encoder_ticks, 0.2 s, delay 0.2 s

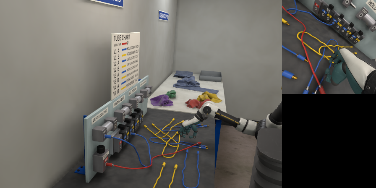R joints 13 20 95 30 -72 -9, 507 -310 880, -2 7 -100, 98 20 0, 10, tips 18 29 107, 18 65 108, 6 44 74, -10 40 66, -21 39 59. Torso joints 425. Base. Camera 189 1030 1510, 41 -87 -26, -90 -43 3
2195,2275,3133,2387,1230,1950,10,18,29,107,18,65,108,6,44,74,-10,40,66,-21,39,59,425,0,0,2048

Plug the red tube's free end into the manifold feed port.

2173,2243,3167,2327,1224,1999,10,17,29,107,18,65,108,6,44,74,-10,40,66,-21,39,59,425,0,0,2048
